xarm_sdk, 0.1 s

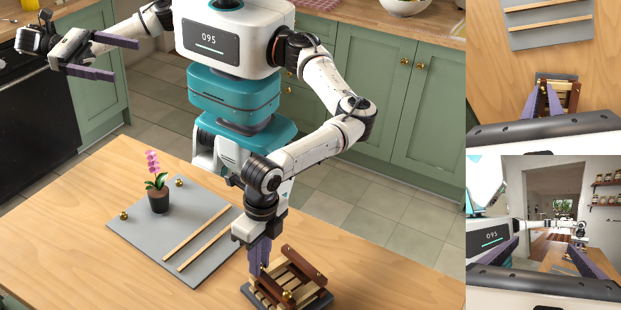R 412 -54 383, -37 93 -7, 93 35 -13, 128. L 535 446 95, 0 0 -100, -100 5 0, 20. Base. Camera 1130 837 952, -62 -48 -61, -61 80 -1
right.set_servo_cartesian([411.9, -53.7, 382.7, -118.0, -81.3, 49.2])
right.set_gripper_position(850)
left.set_servo_cartesian([535.1, 446.0, 94.6, 179.8, 0.2, -92.7])
left.set_gripper_position(131)
base.move(0.0, 0.0, 0.0)

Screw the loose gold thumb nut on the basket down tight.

right.set_servo_cartesian([411.8, -53.7, 382.5, -117.8, -81.3, 49.1])
left.set_servo_cartesian([535.6, 445.2, 94.5, 179.9, 0.1, -122.8])
left.set_gripper_position(0)
